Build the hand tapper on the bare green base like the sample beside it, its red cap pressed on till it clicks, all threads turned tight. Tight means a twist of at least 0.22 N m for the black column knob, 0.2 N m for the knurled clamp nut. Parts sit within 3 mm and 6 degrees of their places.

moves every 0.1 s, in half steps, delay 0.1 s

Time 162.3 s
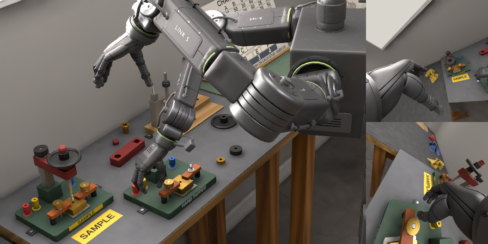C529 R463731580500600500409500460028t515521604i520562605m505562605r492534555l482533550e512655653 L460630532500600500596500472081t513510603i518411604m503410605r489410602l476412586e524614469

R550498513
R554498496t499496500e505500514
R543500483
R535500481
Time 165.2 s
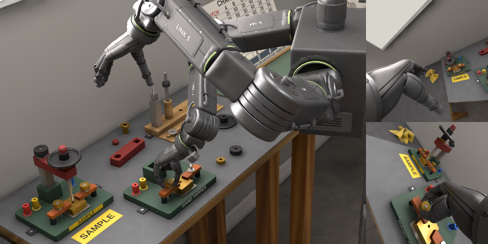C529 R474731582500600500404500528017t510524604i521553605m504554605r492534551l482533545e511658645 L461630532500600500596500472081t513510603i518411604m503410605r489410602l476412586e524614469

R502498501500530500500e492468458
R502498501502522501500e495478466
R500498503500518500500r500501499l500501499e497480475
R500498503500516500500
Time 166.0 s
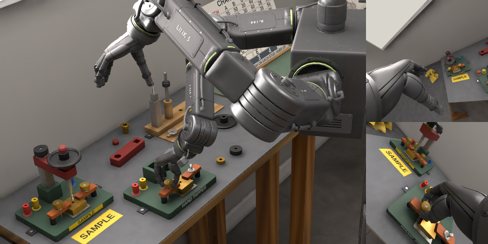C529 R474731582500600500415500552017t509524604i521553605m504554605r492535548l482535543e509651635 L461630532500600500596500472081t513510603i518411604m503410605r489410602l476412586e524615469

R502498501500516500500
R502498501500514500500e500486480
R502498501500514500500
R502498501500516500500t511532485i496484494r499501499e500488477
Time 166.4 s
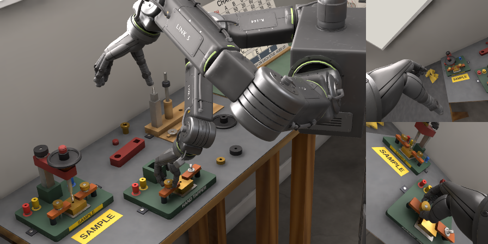C529 R474731582500600500419500559017t510524604i521553605m504554605r492535547l482535543e509649631 L461630532500600500596500472081t513510603i518411604m503410605r489410602l476412586e524614468

R502498501500516500500
R502498501500516500500e500490480
R503498502500516500500
R503498502500516500500e500492480
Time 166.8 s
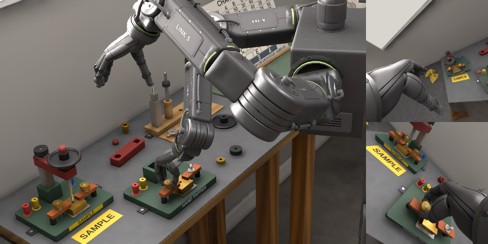C529 R474731582500600500424500565017t510524604i520554605m504554605r491536547l482535543e509647629 L461630532500600500596500472081t513510603i518411604m503410605r489410602l476412586e524614469

R503498502500516500500
R502498501500498500500e499502502
Rt512532485
hold
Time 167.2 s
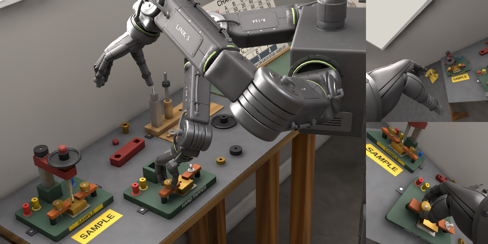C529 R474731582500600500429500570017t510524604i520554605m504554605r491536547l482535543e509646626 L461630532500600500596500472081t513510603i518411604m503410605r489410602l476412586e524614468

hold
hold
Rt504522492i498489496m501490496
Rt500505499i500498499m500498499
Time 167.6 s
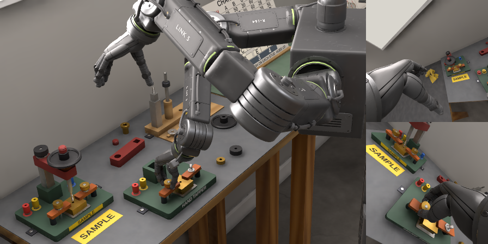C529 R474731582500600500426500567018t515524605i519554605m504554605r491536547l482535543e509647628 L461630532500600500596500472081t513510603i518411604m503410605r489410602l476412586e524614469

Rt499499500i500501500m500501500
Rt499499500i500501500m500501500
Rt500499500i500502500m500502500
Rt500498500i500503500m500502500
Rt500493500i500507500m500507500r500500501l500500501
Rt499494499i500507500m501506500r501497503l501498504
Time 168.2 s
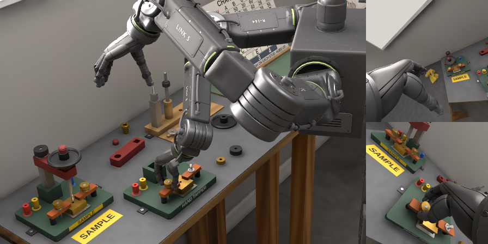C529 R474731582500600500426500568024t514521605i520557605m504557605r491536547l482535543e509647628 L461630532500600500596500472081t513510603i518411604m503410605r489410602l476412586e524614469

Rt499496500i500504500r500499504l500499503
Rt499499500r500498504l501498504
R503500502500490500500t499501500r500500505l500499503
R503500502500460500500l501499503e500514540 Le497500500
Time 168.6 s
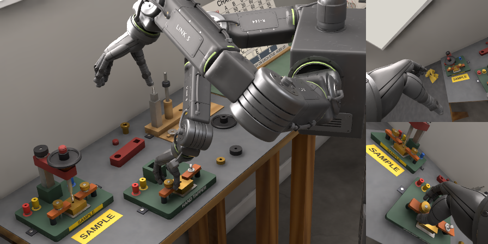C529 R474731582500600500426500568035t513515605i520563605m505563605r491534551l482534547e509647628 L461630532500600500596500472081t513510603i518411604m503410605r489410602l476412586e524614469

R503500502499430502500e501532574
R504498501499408502500r500500502e507548603
R503498502499400502500l500500501e513544608
R503498502499396502500e518532602
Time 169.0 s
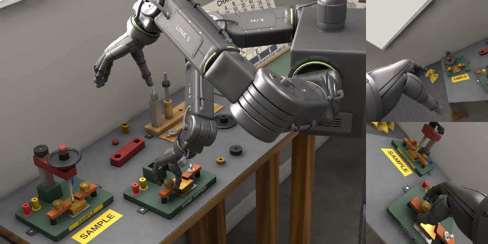C529 R474731582501600500410501544034t512516604i520563605m505563605r492534555l482533549e509650636 L461630532500600500596500472081t513510603i518411604m503410605r489410602l476412586e524614469

R503498502499394502500e521522594
R504498501499394502500
R503498502499404502500e521508569
R500498503499432502500e516510548
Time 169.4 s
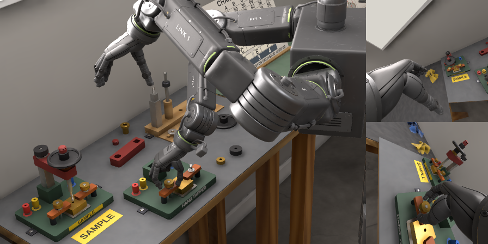C529 R474731582501600500401501488034t512516604i520563605m505563605r492534556l482533550e512654652 L461630532500600500596500472081t513510603i518411604m503410605r489410602l476412586e524615468

hold
hold
hold
hold
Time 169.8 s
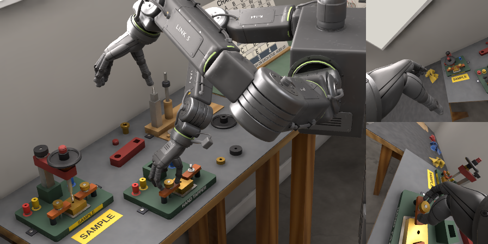C529 R474731582500600500408500460034t512516604i520563605m505563605r492534556l482533550e514655658 L461630532500600500596500472081t513510603i518411604m503410605r489410602l476412586e524614468

hold
hold
R503498502t500504500i500497500m501496500
R505498504500502500500t500505500i500496500m501495500
R503498502500514500500t500505500i500496500m500495500
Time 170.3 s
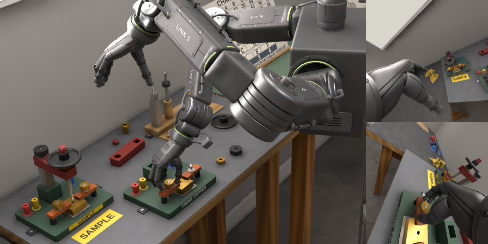C529 R474731582500600500408500460033t512517604i520562605m505562605r492534556l482533550e514655658 L461630532500600500596500472081t513510603i518411604m503410605r489410602l476412586e524614468

R503498502500526500500t500504500i500496500m500494500
R503498500500536500500t500504500i500496500m500494500
R503498500500542500500t500499500i500496500m500494500
R503498500500544500500i500495500m500500499
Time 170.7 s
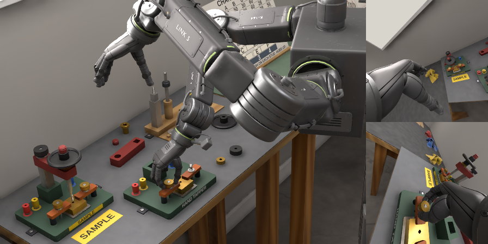C529 R474731582500600500405500470022t512521605i520557605m506555606r492534556l482533550e514657657 L461630532500600500596500472081t513510603i518411604m503410605r489410602l476412586e524614468

R503498502500546500500i500495500
R503498502500544503500t501508498i499498499m500494498
R505498504500544503500t502518495i499494497m499489496r500500498l500500498
R503500502502544501500t503526491i498489495m499485494l501500498e491504466
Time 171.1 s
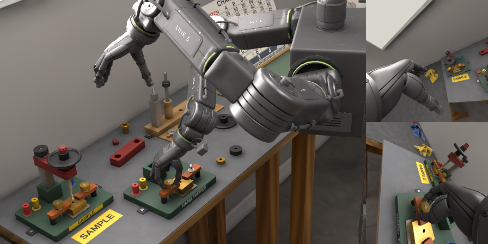C529 R474731582500600500400500494022t512521604i520554606m506555605r492534556l482533550e513660654 L460630532500600500596500472081t513510603i518411604m503410605r489410602l476412586e524614468

R504498501500544500500t503523492i498489496m499487495r500500497e487490457
R503498502500544500500t503522493l501500498e485478453
R503498502500546500500t505525491i498488496m499485494r500500498e487478455
R503498502500546500500t507528489i498487496m499483492r500500498l500500498e486470449
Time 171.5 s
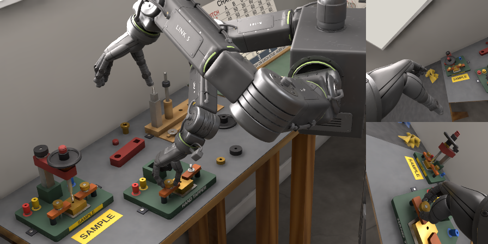C529 R474731582500600500402500517018t510523604i520554604m505554606r492534553l483533548e512660648 L461630532500600500596500472081t513510603i518411604m503410605r489410602l476412586e524614468

R503498502500544500500t509530487i498486495m499482491r500500498l500500498e487464445
R504498505500536500500t510530487r500500498e489462452
R504498505500528500500t511530487m499481491r500500498l500501498e494472462
R502498504500520500500t512530487r500500498e496478472
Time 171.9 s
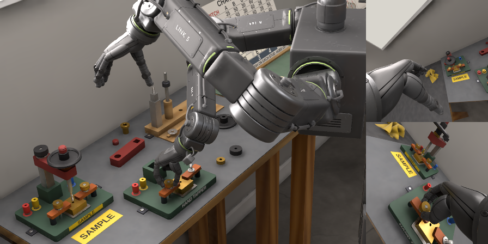C529 R474731582500600500408500540017t507524603i521552604m505554606r492534550l482533546e510655640 L460630532500600500596500472081t513510603i518411604m503410605r489410602l476412586e524614469

R503498502500516500500e497482475
R503498502500498500500e500504500
Rt514530486m496481490r500501499l500501499
hold
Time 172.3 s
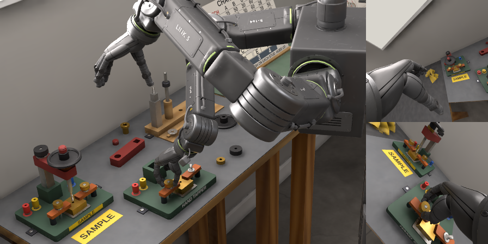C529 R474731582499600500412500548017t507524604i522552604m508554606r492534549l482534544e509652637 L461630532500600500596500472081t513510603i518411604m503410605r489410602l476412586e524614468

hold
Rt515530487m499482491r499501499l500501499
R502498501500502500500
R502498501500508500500i496485494m502485493e498496489
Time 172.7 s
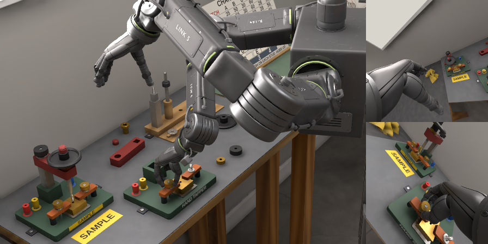C529 R474731582500600500410500544015t508524603i522553605m502552605r492535548l482535543e510653638 L461630532500600500596500472081t513510603i518411604m503410605r489410602l476412586e524614468

R499498502500514500500t514530486i495484494m505490495r500501499e497484478
R499496502500520500500e498478473
R500496500500522500500i495483493m502488494e497478468
hold
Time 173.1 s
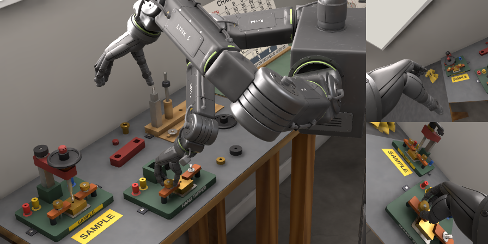C529 R475731583500600500413500549016t510524604i520554605m504550604r491536547l482535542e509651636 L461630532500600500596500472081t513510603i518411604m503410605r489410602l476412586e524614469

R498498496500510500500
hold
hold
hold
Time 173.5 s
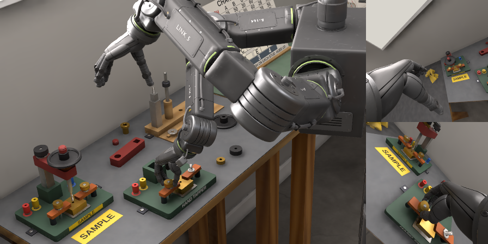C529 R475731582500600500416500555015t509524604i520554605m503550604r491536547l482535542e509650634 L461630532500600500596500472081t513510603i518411604m503410605r489410602l476412586e524614468

hold
R500498497500514500500e499490479
R500498497500522500500e500484467
R500498497499522502500
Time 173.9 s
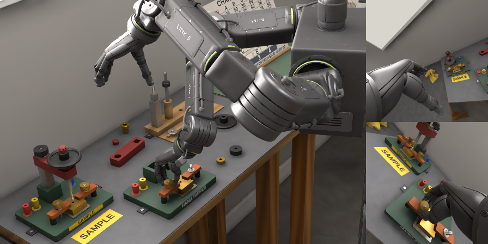C529 R475731583500600500418500557015t509524604i520554605m503550604r491536547l482535542e509649633 L461630532500600500596500472081t513510603i518411604m503410605r489410602l476412586e524615468

hold
hold
R500498497500504500500t516531485
hold
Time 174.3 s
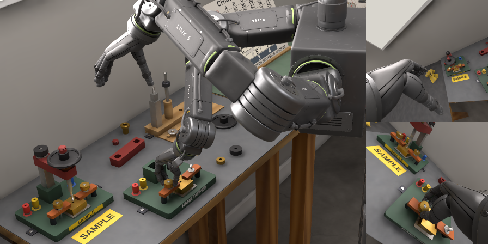C529 R475731582500600500422500563015t508524604i520554605m503550604r491536547l482535542e509647630 L461630532500600500596500472081t513510603i518411604m503410605r489410602l476412586e524614468

hold
hold
R500498497500512500500e499492482
R500498497500522500500e499488472
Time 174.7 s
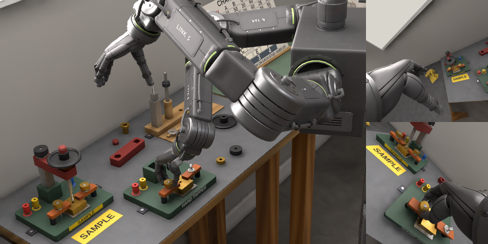C529 R475731582500600500422500563015t508524604i520554605m503550604r491536547l482535542e509647630 L461630532500600500596500472081t513510603i518411604m503410605r489410602l476412586e524614468

R500498497499522502500
R500496497499516502500t517531485
hold
hold
